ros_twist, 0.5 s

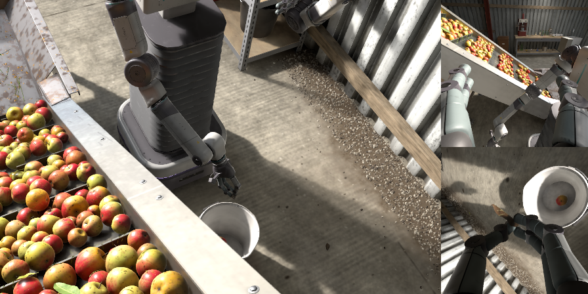R 622 -40 578, 54 20 -82, -70 -43 -56, 0, tips 0 -7 145, 12 7 146, -12 5 145. L 425 81 1367, -8 -99 -13, -100 9 -4, 126, tips 0 75 145, 12 -74 147, -12 -74 147. Camera 1400 -728 2358, -46 34 -82, 47 87 10

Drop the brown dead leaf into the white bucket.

right_twist: {linear: {x: 0.000, y: 0.000, z: 0.000}, angular: {x: 0.00, y: 0.00, z: 0.00}}
right_gripper: {position: 0.019}
right_thumb: {thumb_x: 0.000, thumb_y: -0.028, thumb_z: 0.000}
right_index: {index_x: 0.000, index_y: 0.027, index_z: 0.001}
right_middle: {middle_x: 0.000, middle_y: 0.031, middle_z: 0.002}
left_twist: {linear: {x: 0.000, y: 0.000, z: 0.000}, angular: {x: 0.00, y: 0.00, z: 0.00}}
left_gripper: {position: 0.126}
left_thumb: {thumb_x: 0.000, thumb_y: 0.000, thumb_z: 0.000}
left_index: {index_x: 0.000, index_y: 0.000, index_z: 0.000}
left_middle: {middle_x: 0.000, middle_y: 0.000, middle_z: 0.000}
